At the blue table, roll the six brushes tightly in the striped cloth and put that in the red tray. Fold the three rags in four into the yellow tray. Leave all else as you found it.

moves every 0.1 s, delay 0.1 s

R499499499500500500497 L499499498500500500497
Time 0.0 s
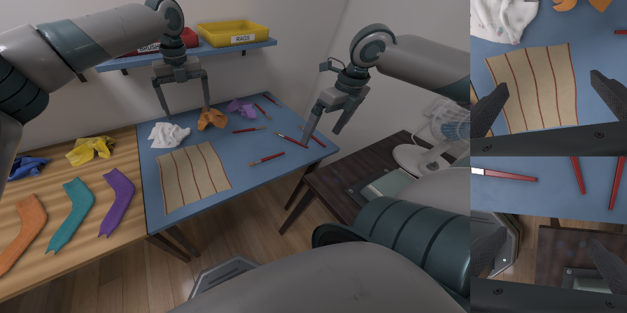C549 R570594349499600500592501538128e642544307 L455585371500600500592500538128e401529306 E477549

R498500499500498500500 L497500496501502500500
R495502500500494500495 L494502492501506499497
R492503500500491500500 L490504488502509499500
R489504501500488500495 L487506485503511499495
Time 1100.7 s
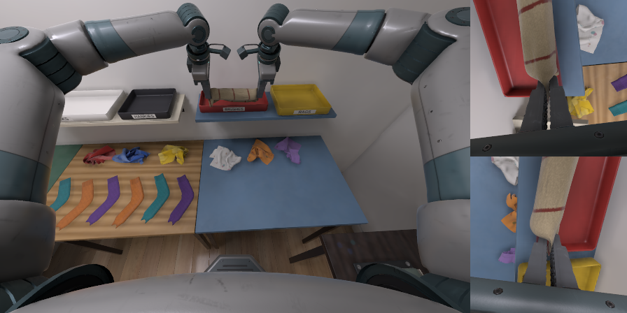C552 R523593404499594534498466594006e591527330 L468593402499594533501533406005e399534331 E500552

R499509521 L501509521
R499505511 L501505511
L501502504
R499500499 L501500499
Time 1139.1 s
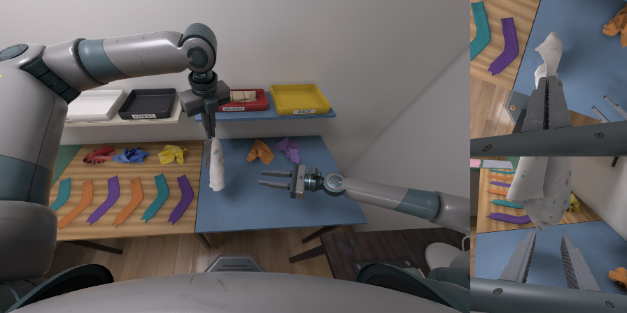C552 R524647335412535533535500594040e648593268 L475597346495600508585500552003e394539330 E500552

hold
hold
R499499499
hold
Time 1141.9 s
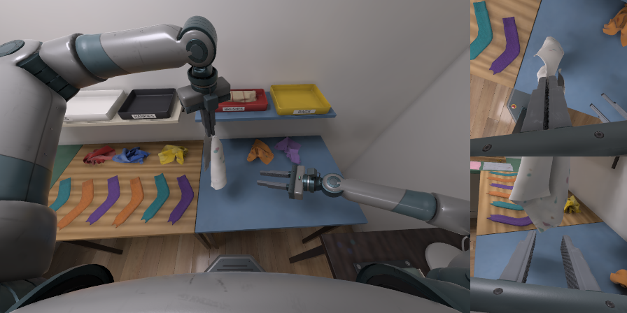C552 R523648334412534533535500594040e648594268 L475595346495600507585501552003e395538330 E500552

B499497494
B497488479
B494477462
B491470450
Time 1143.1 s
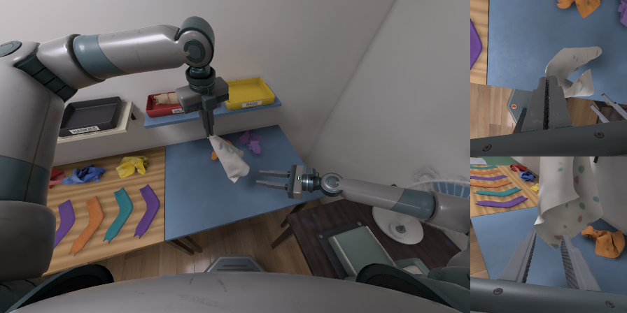C552 R522647335412534532535500594040e648594269 L474595346495600507585500552003e394538330 E500552

hold
hold
hold
hold
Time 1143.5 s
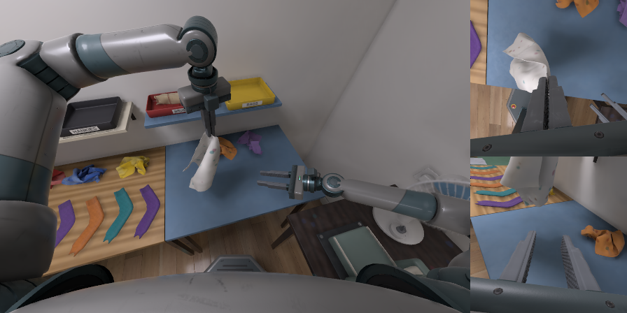C552 R523648334412534533535500594040e647594268 L475595346495600507585501552003e394538330 E500552

hold
hold
hold
hold
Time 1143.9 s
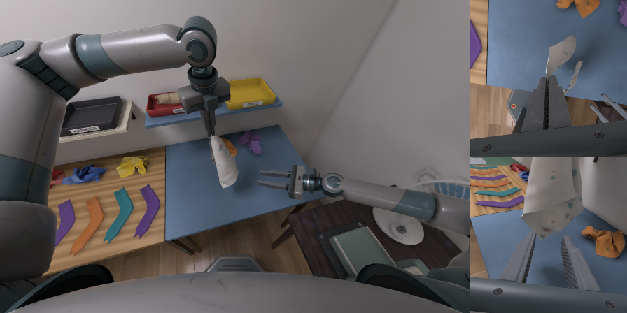C552 R523648334412534532535500594040e648594268 L475595346495600507585500552003e395538330 E500552

hold
L498499499
hold
hold
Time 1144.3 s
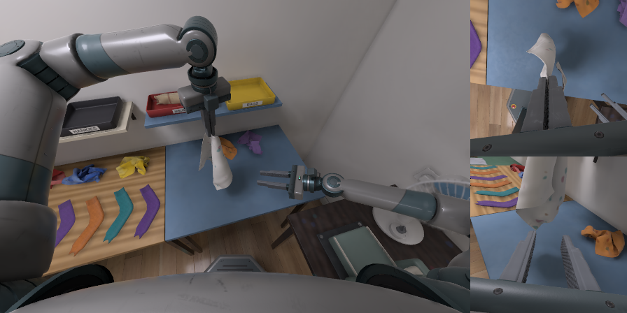C552 R523648334412534533535500594040e647594268 L475595346495600507585501552003e395538330 E500552

hold
hold
hold
hold
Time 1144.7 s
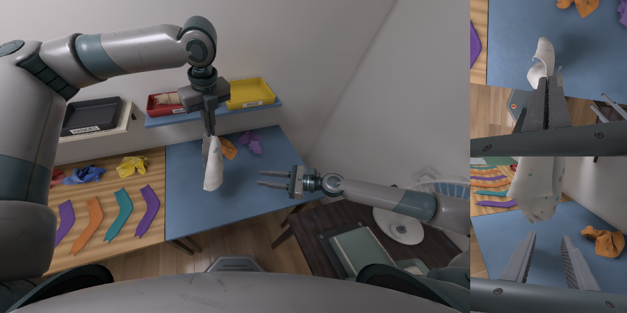C552 R523648334412534533535500594040e648594268 L475595346495600507585501552003e395538330 E500552

hold
hold
hold
hold
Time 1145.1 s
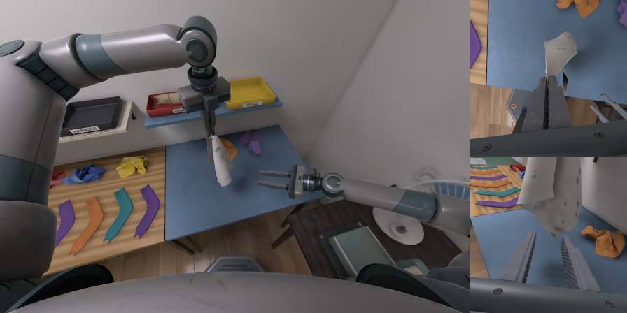C552 R523648334412534533535500594040e648594268 L475595346495600507585501552003e395538330 E500552

hold
hold
hold
hold
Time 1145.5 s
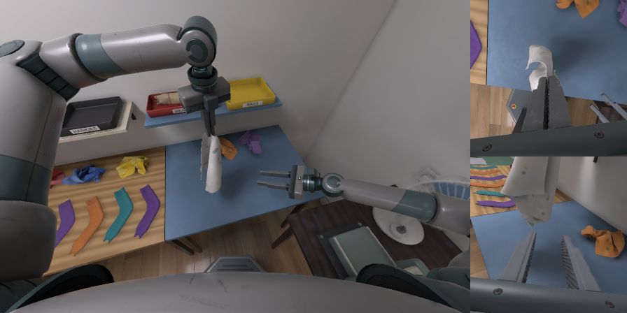C552 R523648334412534533535500594040e648594268 L475595346495600507585501552003e395538330 E500552

hold
hold
hold
hold
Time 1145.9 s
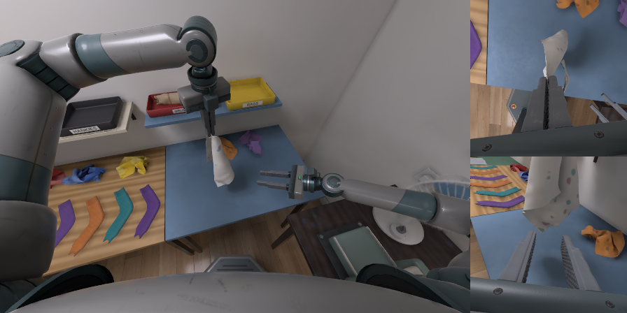C552 R523648334412534533535500594040e648594268 L475595346495600507585501552003e395538330 E500552

hold
hold
hold
hold
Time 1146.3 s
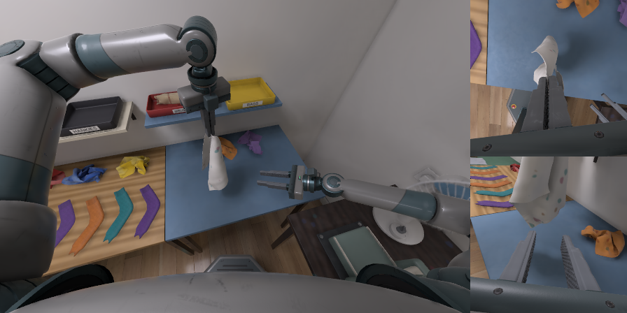C552 R523648334412534533535500594040e648594268 L475595346495600507585501552003e395538330 E500552

hold
hold
hold
hold
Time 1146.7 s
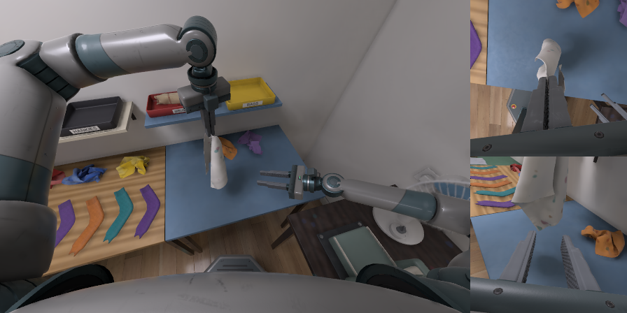C552 R523648334412534533535500594040e648594268 L475595346495600507585501552003e395538330 E500552

hold
hold
hold
hold
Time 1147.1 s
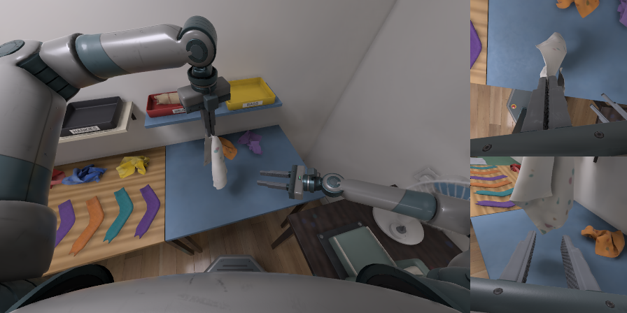C552 R523648334412534533535500594040e648594268 L475595346495600507585501552003e395538330 E500552

hold
hold
hold
hold
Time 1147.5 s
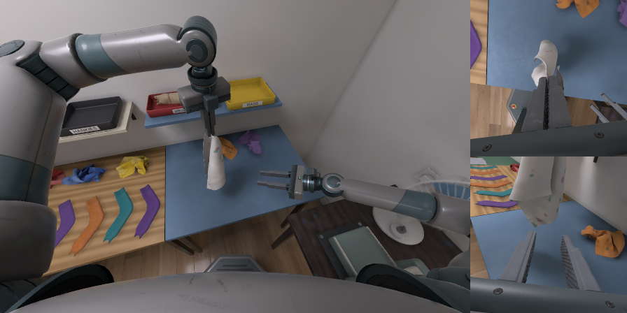C552 R523648334412534533535500594040e648594268 L475595346495600507585501552003e395538330 E500552

hold
hold
hold
hold
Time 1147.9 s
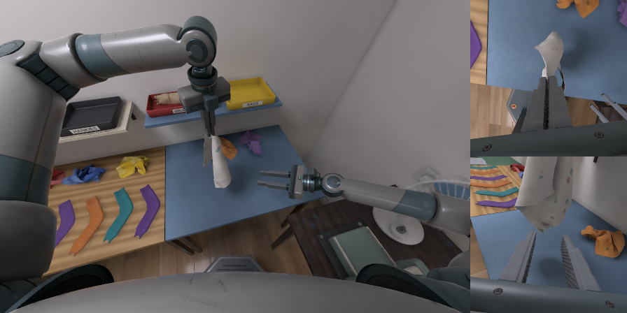C552 R523648334412534533535500594040e648594268 L475595346495600507585501552003e395538330 E500552

hold
hold
hold
hold
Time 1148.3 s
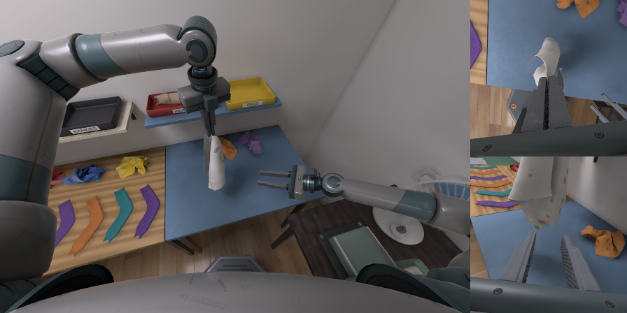C552 R523648334412534533535500594040e648594268 L475595346495600507585501552003e395538330 E500552

hold
hold
hold
hold
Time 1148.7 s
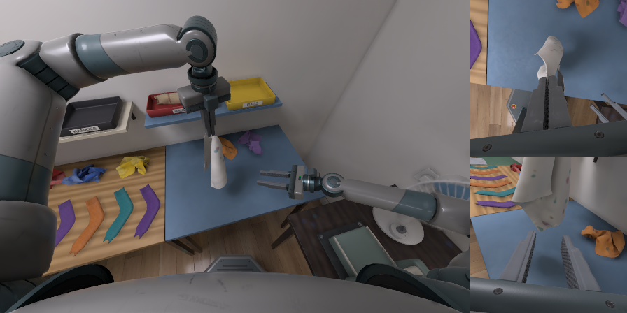C552 R523648334412534533535500594040e648594268 L475595346495600507585501552003e395538330 E500552

hold
hold
hold
hold
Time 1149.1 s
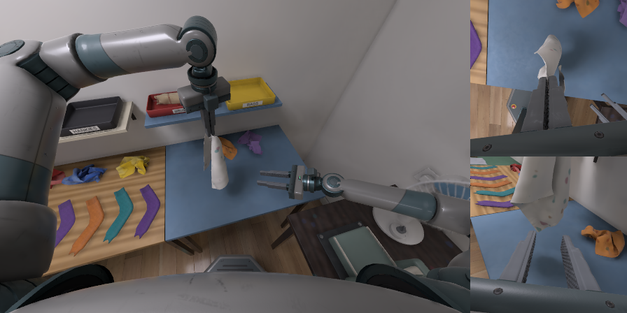C552 R523648334412534533535500594040e648594268 L475595346495600507585501552003e395538330 E500552

hold
hold
hold
hold
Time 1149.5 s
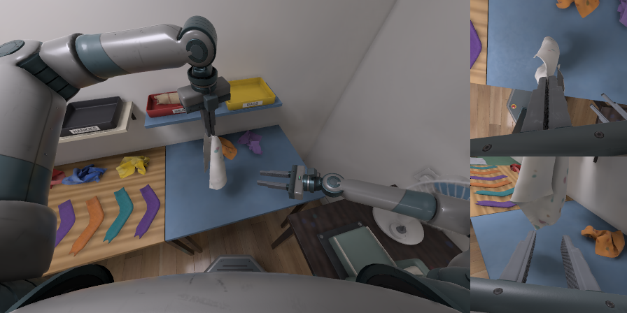C552 R523648334412534533535500594040e648594268 L475595346495600507585501552003e395538330 E500552

hold
hold
hold
hold
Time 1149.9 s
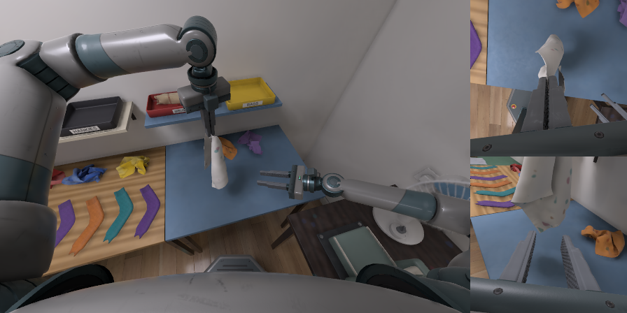C552 R523648334412534533535500594040e648594268 L475595346495600507585501552003e395538330 E500552

hold
hold
hold
hold
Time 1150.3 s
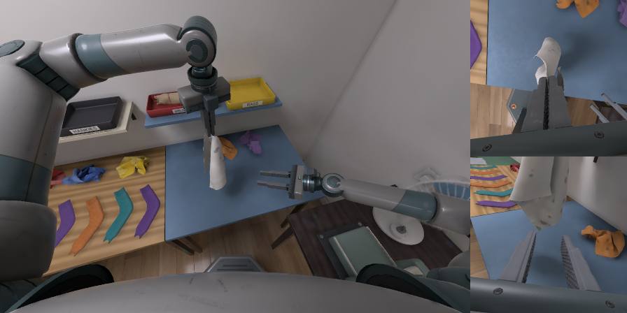C552 R523648334412534533535500594040e648594268 L475595346495600507585501552003e395538330 E500552

hold
hold
hold
hold
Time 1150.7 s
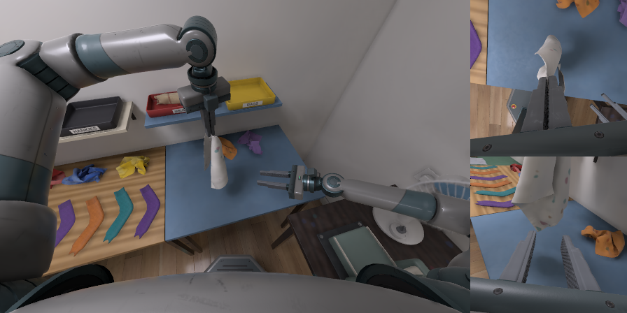C552 R523648334412534533535500594040e648594268 L475595346495600507585501552003e395538330 E500552

hold
hold
hold
hold
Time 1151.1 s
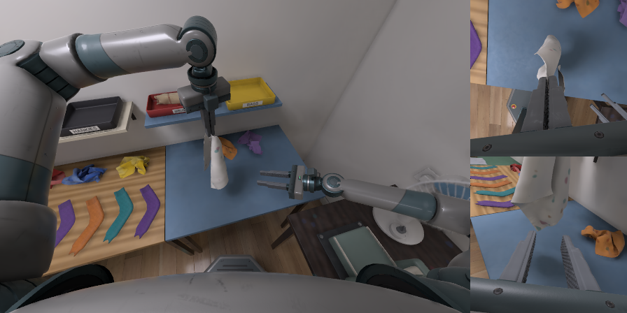C552 R523648334412534533535500594040e648594268 L475595346495600507585501552003e395538330 E500552

hold
hold
hold
hold
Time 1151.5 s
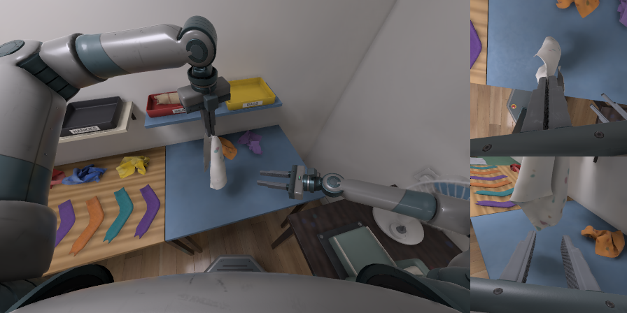C552 R523648334412534533535500594040e648594268 L475595346495600507585501552003e395538330 E500552

hold
hold
hold
hold
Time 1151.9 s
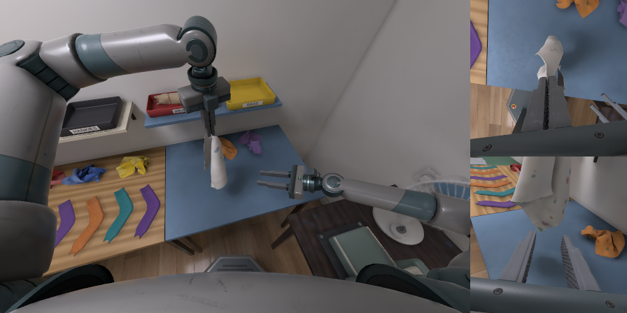C552 R523648334412534533535500594040e648594268 L475595346495600507585501552003e395538330 E500552

hold
hold
hold
hold
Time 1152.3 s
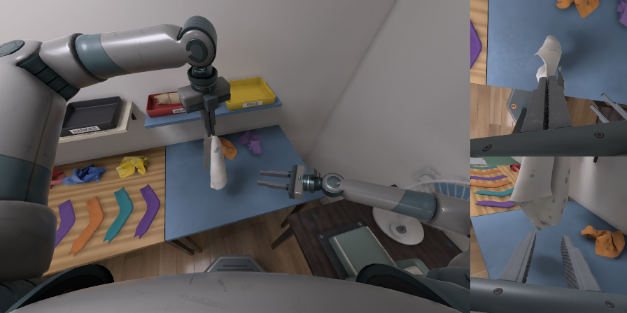C552 R523648334412534533535500594040e648594268 L475595346495600507585501552003e395538330 E500552

hold
hold
hold
hold
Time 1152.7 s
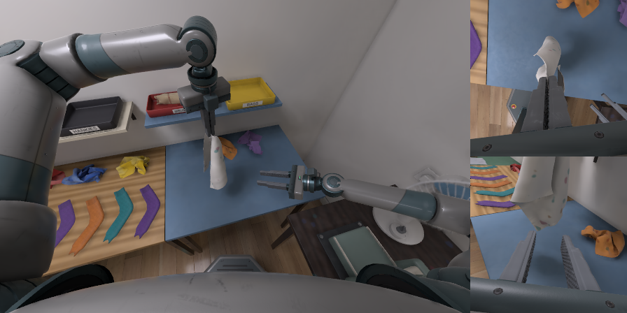C552 R523648334412534533535500594040e648594268 L475595346495600507585501552003e395538330 E500552

hold
hold
hold
hold
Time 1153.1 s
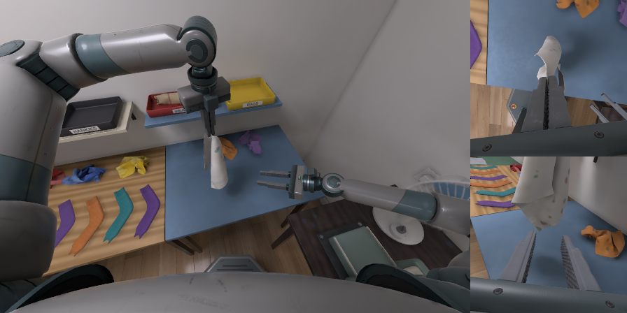C552 R523648334412534533535500594040e648594268 L475595346495600507585501552003e395538330 E500552

hold
hold
hold
hold
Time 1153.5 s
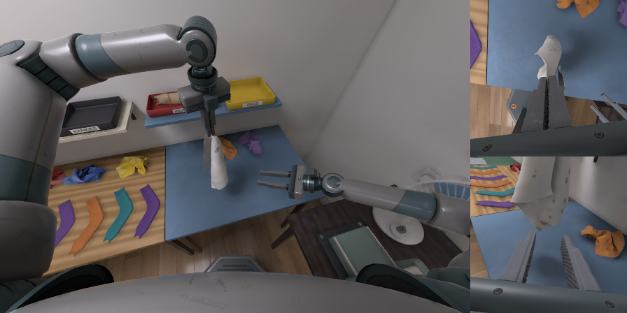C552 R523648334412534533535500594040e648594268 L475595346495600507585501552003e395538330 E500552

hold
hold
hold
R497499502500497501500 L499499499500505500500
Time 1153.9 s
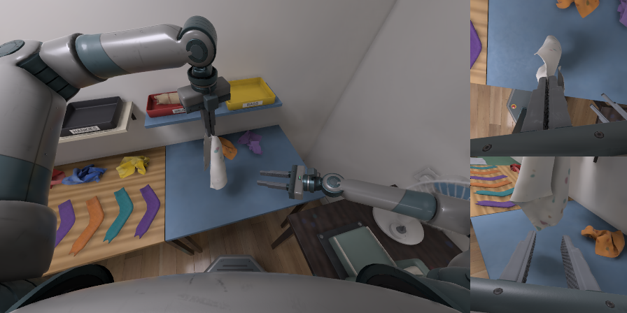C552 R523648334412534533535500594040e648594268 L475595346495600507585501552003e395538330 E500552

R495498504501494501500 L499499499499510500500
R493497506501491502500 L499499499499514499500
R492496508501489503500 L499499499498517499500
R491497509501488504500 L498499499498519499500
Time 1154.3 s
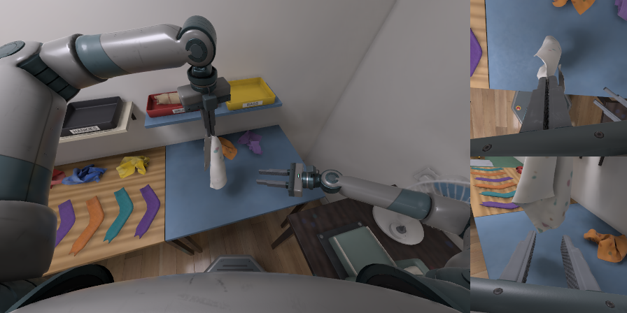C552 R522647336410533527529500596040e646598268 L475595346496600507590501543003e394539330 E500552

R491496510501487504500 L498498499498521499500
R491496510501487503500 L499498499498522499500
R491495511501487503500 L499498498499522500500
R491496511500487503500 L499499498499521500500
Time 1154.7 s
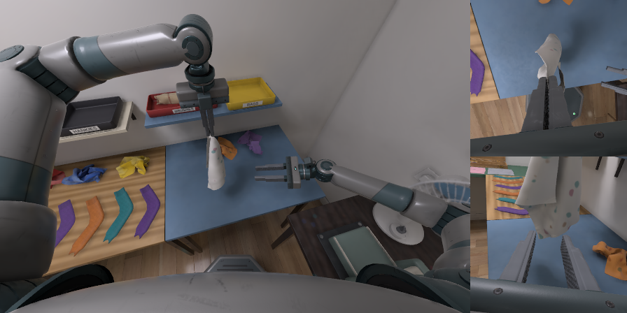C552 R519646340405528512513500599040e640605272 L475595346499600505598500519003e393540330 E500552

R491496511500487504500 L498499498499521500500
R491496511500487503500 L498498499498520499500
R490496511500487503500 L498498499499520500500
R489495512500487503500 L498498498499521500500
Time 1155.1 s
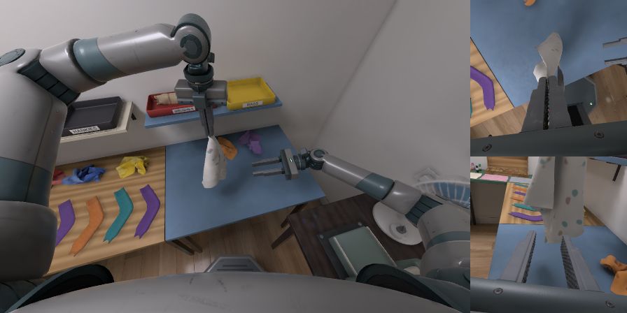C552 R516645344403524496496500600040e632609281 L475594346500600503600500493003e392542329 E500552

R488496512499486503500e468504536 L499498498499522500500
R488496513499486503500e465502538 L499498498499522500500
R487496514499486503500 L498499499499522500500
R487496513499487502500 L498499499499521501500
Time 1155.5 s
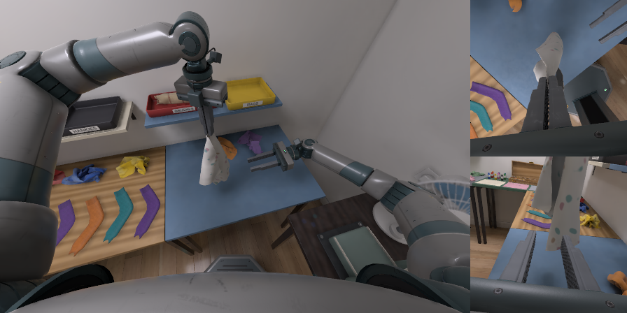C552 R512644349404519479479501598040e621611293 L475594346501600502594500466003e392543329 E500552

R488496512500488502500 L498498498499520501500e502500501
R489496511500489502500 L499498498499519501500e499491499
R491497509500490502500 L499498498499517500500e499486498
R492497508499491502500 L499498499500514500500
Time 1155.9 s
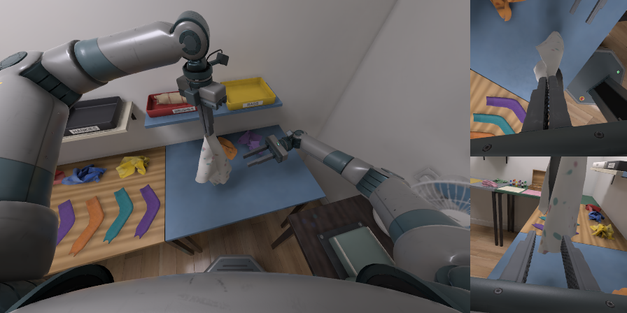C552 R508643354408516464464501593040e608611304 L474594345500600500582500443003e393542329 E500552

R494497506500493501500 L499498498500511500500
R496498503
hold
R500499499500500500500
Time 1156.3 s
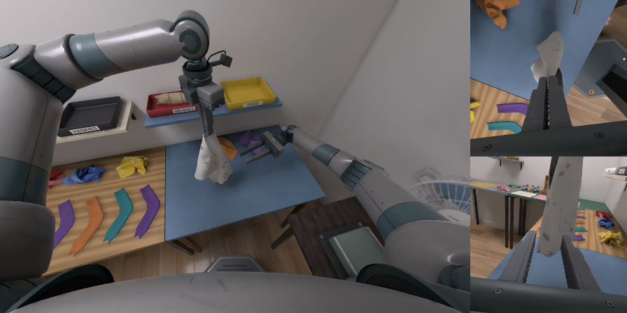C552 R506642356411514456455500589040e599610311 L474594345500600500573500431003e392539329 E500552

hold
hold
hold
R499499499
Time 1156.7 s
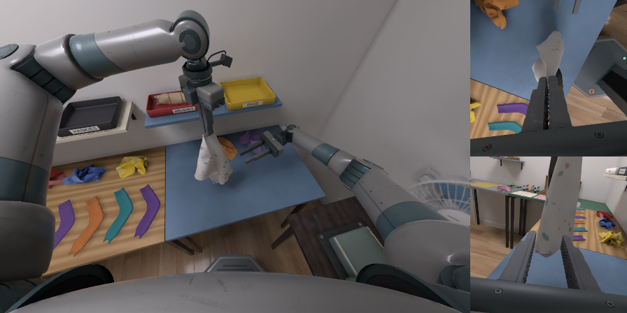C552 R506642357411514456455500589040e599610311 L474594345500600500573500431003e392539329 E500552

hold
hold
hold
hold
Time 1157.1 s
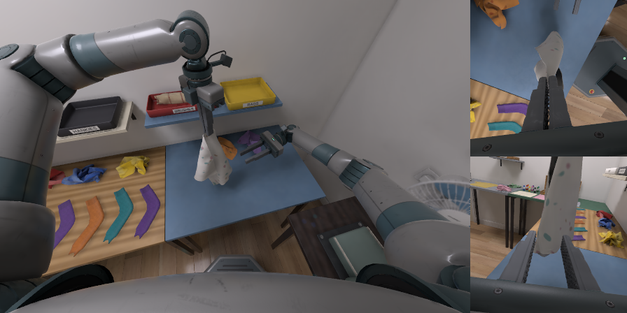C552 R506642357411514456455500589040e599610311 L474594345500600500573500431003e392539329 E500552

hold
hold
hold
L500499499
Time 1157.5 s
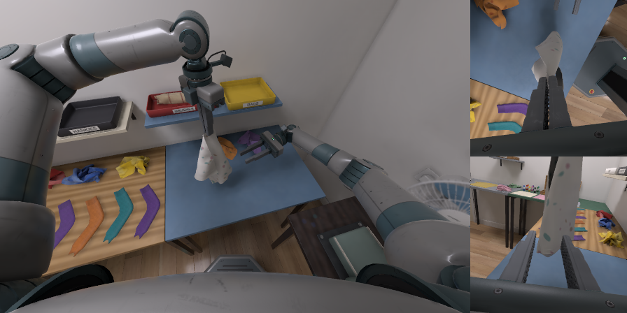C552 R506642357411514456455500589040e599610311 L474594345500600500573500431003e392539329 E500552

hold
hold
hold
hold
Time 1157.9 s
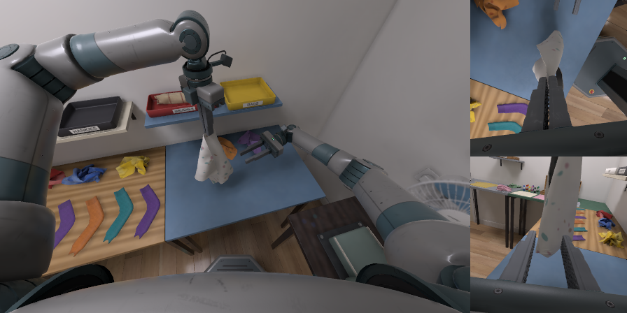C552 R506642357411514456455500589040e599610311 L474594345500600500573500431003e392539329 E500552

hold
hold
hold
hold
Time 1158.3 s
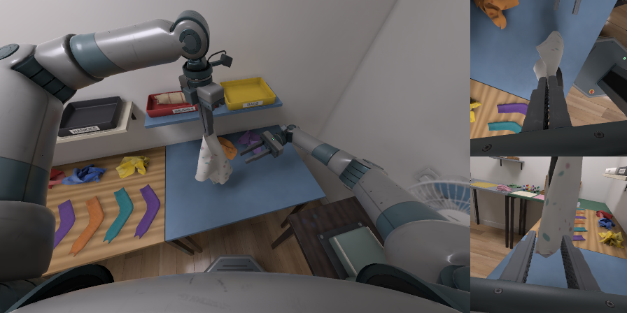C552 R506642357411514456455500589040e599610311 L474594345500600500573500431003e392539329 E500552

hold
hold
hold
hold
